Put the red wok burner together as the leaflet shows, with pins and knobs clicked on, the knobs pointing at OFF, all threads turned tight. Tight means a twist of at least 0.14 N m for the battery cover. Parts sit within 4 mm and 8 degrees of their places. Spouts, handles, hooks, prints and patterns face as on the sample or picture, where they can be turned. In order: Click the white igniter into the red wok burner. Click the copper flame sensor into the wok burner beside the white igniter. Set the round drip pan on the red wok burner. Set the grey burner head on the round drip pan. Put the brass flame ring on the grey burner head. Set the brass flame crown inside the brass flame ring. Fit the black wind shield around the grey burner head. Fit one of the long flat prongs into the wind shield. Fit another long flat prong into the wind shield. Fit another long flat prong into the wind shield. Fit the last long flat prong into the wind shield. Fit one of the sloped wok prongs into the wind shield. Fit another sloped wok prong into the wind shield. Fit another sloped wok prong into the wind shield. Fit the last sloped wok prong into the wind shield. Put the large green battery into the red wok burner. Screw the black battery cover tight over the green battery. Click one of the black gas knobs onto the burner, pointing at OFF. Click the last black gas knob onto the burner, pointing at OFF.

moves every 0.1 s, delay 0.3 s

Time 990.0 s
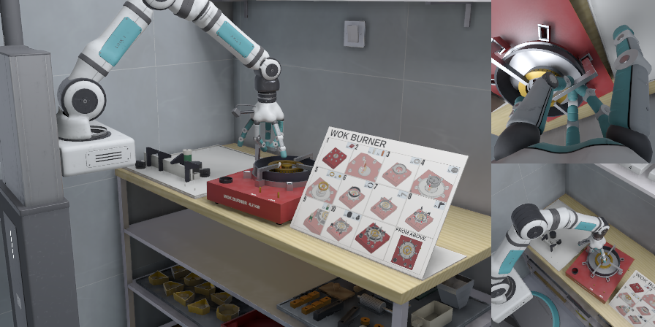C516 R516620707501600505570496571005t500489646i589471645m506508646r494508646l404469642e438500671

R499503499503501498500
R499503499503501498500l503501501
R500503499502501498500
R500504499
R499504499
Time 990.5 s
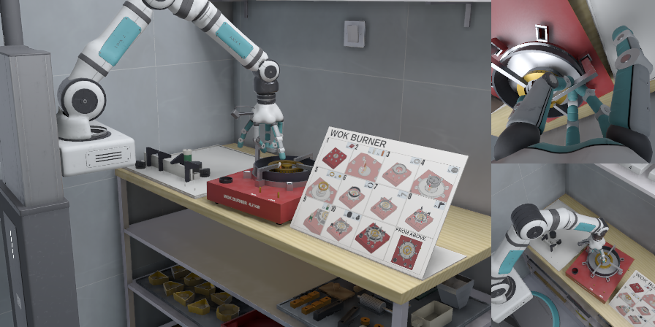C516 R516621707503600508570493571005t500489646i589471645m506508646r494508646l408470644e438499670

R499504499
R499504499
R500504499
R500504499
R500504499
